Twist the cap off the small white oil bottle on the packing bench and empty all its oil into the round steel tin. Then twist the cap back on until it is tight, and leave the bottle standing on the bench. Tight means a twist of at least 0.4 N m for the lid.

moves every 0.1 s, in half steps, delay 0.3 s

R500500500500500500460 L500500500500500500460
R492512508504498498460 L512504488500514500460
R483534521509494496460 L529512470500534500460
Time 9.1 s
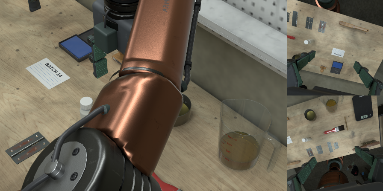C544 R495640400500600500567500425138e490590315 L426655502500600500433500574138e342602475

R470568541518484492460 L557526445500568500460
R459600561530476489460 L582540421500602500460e560518498
R448622577541468484467 L599550407500626500463e576524495
R444632583549464483500 L602556404500640500500e585530494
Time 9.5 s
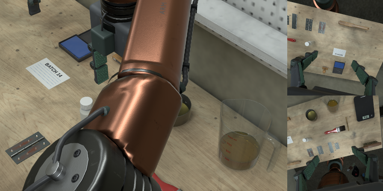C544 R493645403502600504569501427113e491592314 L430656498500600500444500583117e344603475

R444628583555460481500 L598556408500644500500e584534492
R447622579557458480500 L589558414499646498500e579538492
R450614576557456480500 L582558421499646498500e575542492
R455608572557456480500 L574558429499646498500e569546492
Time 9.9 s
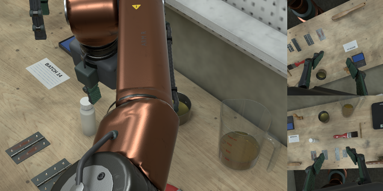C544 R485664415508596527581509442080e495599312 L445664484499600500512500599080e357607475

R458602570557456480500 L566556437499646498500e562548493
R461598567557456480500 L557558445499646498500e555544492
R464594563557454480500 L547558453499646498500
R465594561557454480500 L540558461499646498500
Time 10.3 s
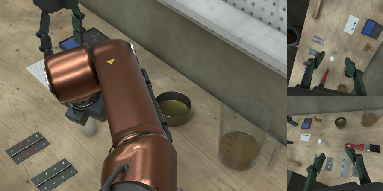C544 R478682427509583556593513466080e500608310 L458673473499600500579500561080e369614473

R467592560557454480500 L532558469499646498500
R470592561557456480500 L526556476500646500500e525544498
R474588557549462481500 L516552482500634500500e520540500
R483582551536474487500 L511542491502612499500e507528501
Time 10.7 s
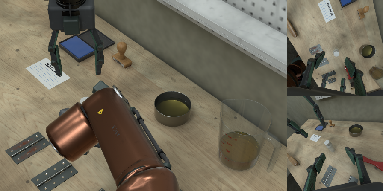C544 R473697437500562579599509493080e505622311 L465683466500600500599500486080e376622472

R490562537 L504530494499578498500
hold
L498506501499518498500
R501506502
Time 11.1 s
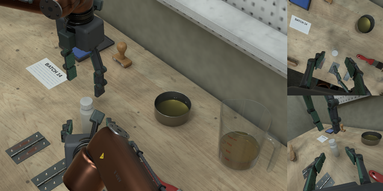C544 R469710445489544589599501512080e508645313 L467690464500600500570500429080e378627472

R500502500502500499500 L499500498
hold
hold
hold
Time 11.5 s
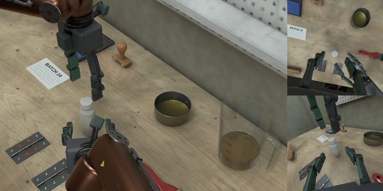C544 R469712446489542590599500512080e508649313 L467691464500600500564500423080e378628473

hold
R499502503500500500489 L497502499500500500481
R495510524 L496518500
R489520550500500500481 L493538499500500500474
R485530572 L494554501
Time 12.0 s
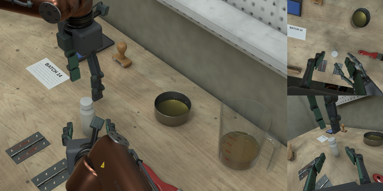C544 R469712447489542590599500512080e508650313 L467691464500600500564500424080e378628473

R486534580499500498488 L496562500500500500481
R489530570 L498556501
R492524553 L499544498
R495514535 L499526498
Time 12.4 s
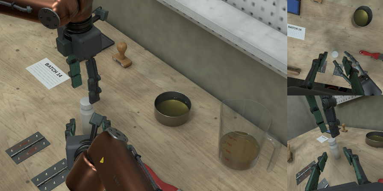C544 R468715454488542590599500513060e506653322 L466696464500600500564500424053e377632474

R497508519500502500468 L499514498500500500472
L499506498
R499502503
L500502500
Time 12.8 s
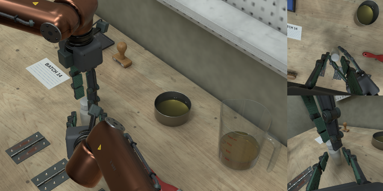C544 R466719462489542590599500513056e504655329 L466703464500600500564500423046e377635474

hold
hold
L500500500500478500500e497490499
L500500500500452500500
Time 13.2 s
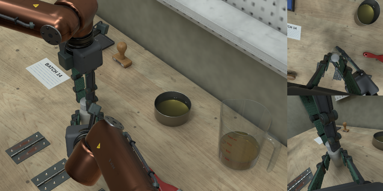C544 R466719463489542590599500512038e504656330 L466704464500600500564500423031e377635474

L500500500500416500500
L499500503500386500500
L500500504500368500500e497488499
L500500504502358499500
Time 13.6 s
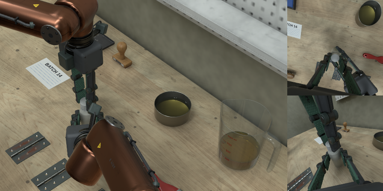C544 R466719463488543590599500513036e504654330 L466704463500600500577500436030e377634474

L500500504503356501500
L499500503501356502500
L499500503501358502500e501484497
L500500504500358500500
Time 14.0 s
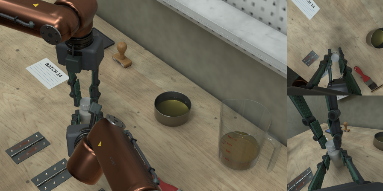C544 R466719464489543590599500512036e503655330 L466704463500600499600500493030e377632474

L499500503500358500500
L499500503501358502500
L499500503501358502500e502484495
L499500503501358502500
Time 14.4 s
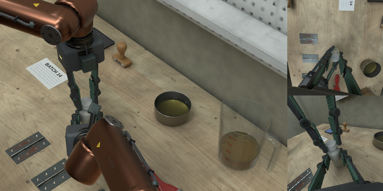C544 R466719464489543590599500512036e503655330 L466704463500600500571500571030e377630474

L497500503500358500500
L497500503500358500500e502478495
L499500503500358500500
L499500503500358500500
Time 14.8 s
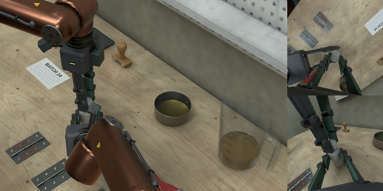C544 R466719463489543590599500512036e503655330 L467704463500600500512500599030e378628473

L498500501500360500500
L498498501500360500500e502482495
L498500501500360500500
L498500501500360500500
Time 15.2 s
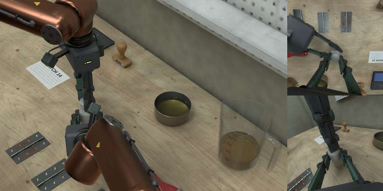C544 R466719463489543590599500512036e504656330 L466703464500600500440500580030e378625472

L500500500500360500500e503478492
L501498502500360500500
L501498502500360500500
L501498502500362500500e502476490
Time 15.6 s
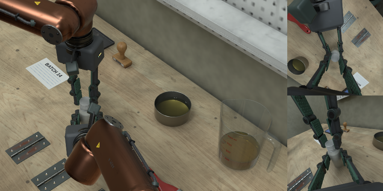C544 R466719463489543590599500512036e504656330 L466703464500600500401500517030e378622471

L501500502500380500500
L500498500502402499500
L500494500502438499500
L500490500502466499500
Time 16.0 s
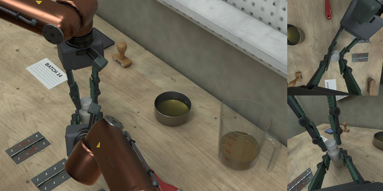C544 R466719463489543590599500512036e504655330 L466703464500600500416500445030e379619470

L501482502
L501476502
L500480500
L500486500
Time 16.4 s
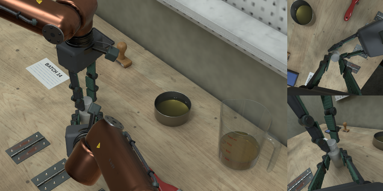C544 R466719463489542590599500512036e504656330 L466703464500600500440500420030e379617469

hold
L499498498
hold
hold
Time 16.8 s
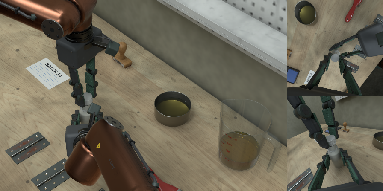C544 R466719463489542590599500512036e504656329 L466700464500600500441500419030e378616469

R500490500 L493472505
R500476500 L485444515
R500456500 L469422535
R498440501 L452420551e446462512
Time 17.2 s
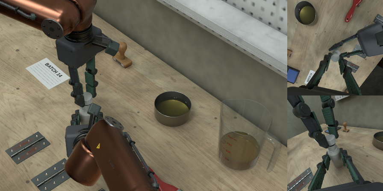C544 R466719463489542590599500512036e504656329 L466699464500600500441500419030e378616469

R498442501 L447436560e445470515
R498452501 L451456554e452478514
R500470500 L467478536
hold
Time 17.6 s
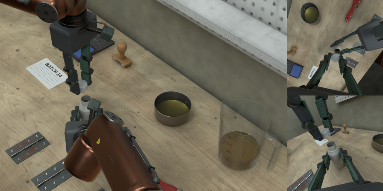C544 R466712463490542590599500512036e504649330 L460687470501600500441501419030e371610471

L494496507
hold
hold
hold
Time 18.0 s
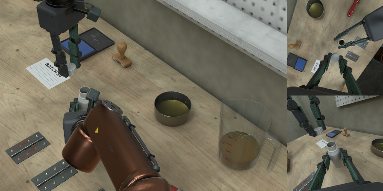C544 R466709463489543590599500512036e504646330 L456685475500600500441500419030e367609472

L499498498
hold
hold
L499498498
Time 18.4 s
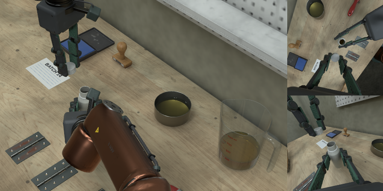C544 R466708463489543590599500512036e504646330 L456685475500600500441500419030e367609472

hold
L499498498
L499498498
hold
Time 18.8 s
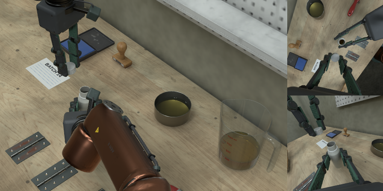C544 R466708463489543590599500512036e504646330 L456685475500600500441500419030e367609472

hold
R518498507500502504500
R542498517500504511500
R572498530499508522500
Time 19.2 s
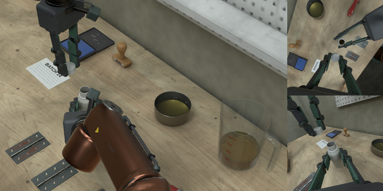C544 R466708463489543590599500512036e504646330 L456684475500600500441500419030e367609472

R594498540499512533500
R601498543500518539500
R601498543498520542500
R593500538499522544500
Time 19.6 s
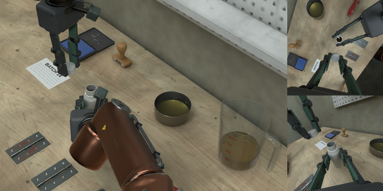C544 R473709466488542590599507509036e503640333 L456684475500600500441500419030e367609472

R588500536497520545500
R582502534497520545500
R579504531497520545500
R574508531497522545500
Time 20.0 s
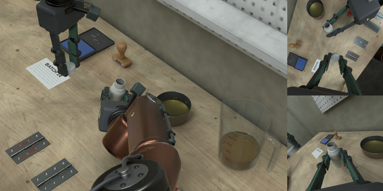C544 R488709473488540591595530499036e497631343 L456684475500600500441500419030e367609472

R571510528498522542500
R559508525499518538500
R545506518500514530500
R526504510500510520500
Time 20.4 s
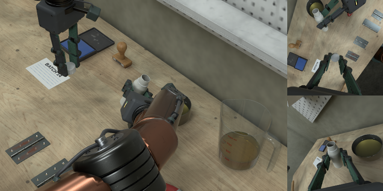C544 R500710478488539591584552489036e492630353 L456684475500600500441500419030e367609472

hold
R504500500
hold
hold
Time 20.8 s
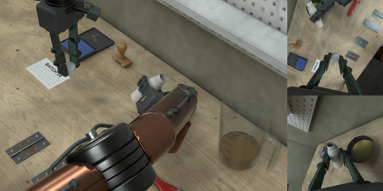C544 R507711482488537592574565483036e490633356 L456684475500600500441500419030e367609472

hold
hold
hold
hold
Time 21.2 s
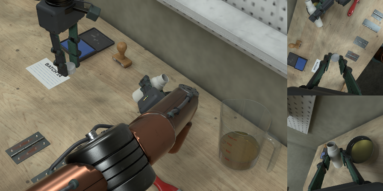C544 R508711482489537592573566482036e490633356 L456684475500600500441500419030e367609472

hold
R497498499499502507500
R496500502498506516500
R493500503499512529500
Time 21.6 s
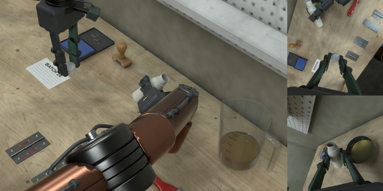C544 R508711482489537592573566482036e490633356 L456684475500600500441500419030e367609472

R492502506500516539500
R492502506500518546500
R494502507499518548500
R494500507499518548500
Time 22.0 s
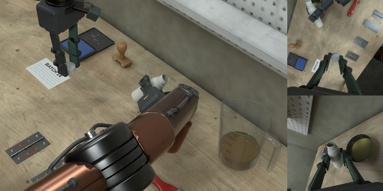C544 R507711482489537592566572479036e490633356 L456684475500600500441500419030e367609472

R494498507499518548500
R494498507498516546500
R496498506499516544500
R498496505500514539500
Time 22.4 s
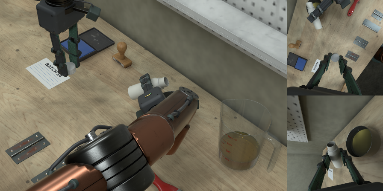C544 R506712483489535593543586473036e489635357 L456684475500600500441500419030e367609472

R500496504499514538500
R502494506501512537500
R502496506501512537500
R502494506501512537500
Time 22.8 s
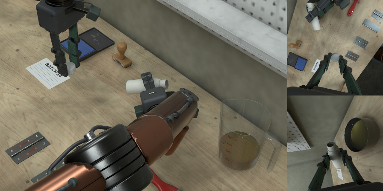C544 R506712484489533594519593469036e489636358 L456684475500600500441500419030e367609472

R502494504500512535500
R503494503500512535500
R505494502500512535500
R506492504502510536500
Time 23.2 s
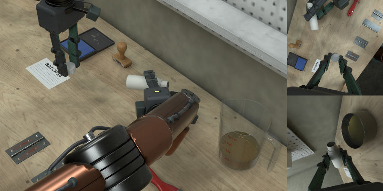C544 R506711485488531594496595468036e489637358 L456685475500600500441500419030e367609472

R507492506502510536500
R509490505503510538500
R508490503502512540500
R511490504502512545500
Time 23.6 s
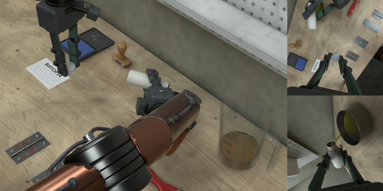C544 R507710486488528595476592469036e489638359 L456684475500600500441500419030e367609472

R511488504503512547500
R514490503502512549500e507520495
R514492503502512549500
R516492502503512547500
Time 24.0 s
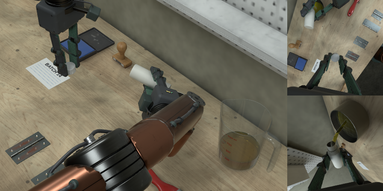C544 R509708487488525596453584472036e489640359 L456684475500600500441500419030e367609472

R516494502503510542500
R513494501503508533500
R509496501502506525500
R506498499501504517500
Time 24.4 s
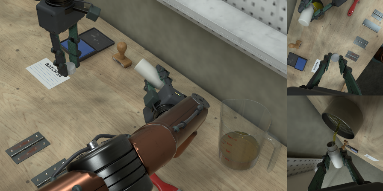C544 R511707487488522597434571476036e489643358 L456685475500600500441500419030e367609472

R504498500501502513500
R504498500500502511500
R504498498499502509500
R502498499499502509500
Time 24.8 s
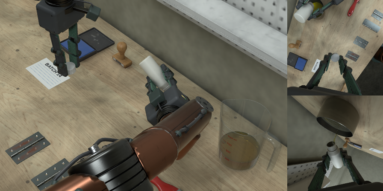C544 R512707487488519597424561479036e489644358 L456684475500600500441500419030e367609472

R504498498499502509500
R502498499501502508500
R503498501501500508500
R503498501501500506500
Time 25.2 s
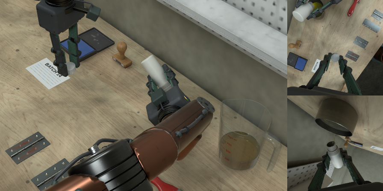C544 R513707487488519598420557480036e489644358 L456684475500600500441500419030e367609472

R503498501501500506500
R502498499501502506500
R502498499501502506500
R502498499501502506500
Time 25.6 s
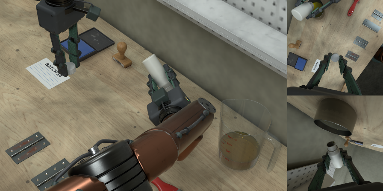C544 R513707487488518598418553480036e489645359 L456685475500600500441500419030e367609472

hold
R502500499500500504500
hold
hold
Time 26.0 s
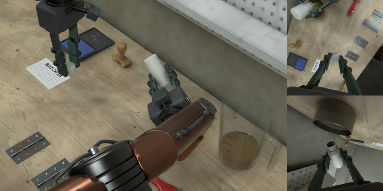C544 R514706487488517598416551481036e489646359 L456684475500600500441500419030e367609472

hold
hold
hold
hold
